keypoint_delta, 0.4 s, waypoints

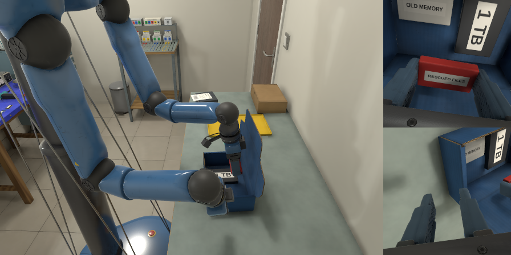R 73 610 505, 26 84 48, -5 -48 87, 34. L 138 625 690, 17 99 0, 2 -1 100, 71. Base. Camera 745, -2 55 83, 100 3 0

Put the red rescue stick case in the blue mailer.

R500500500500500500500500500 L507500458495500498504499507 B500500500
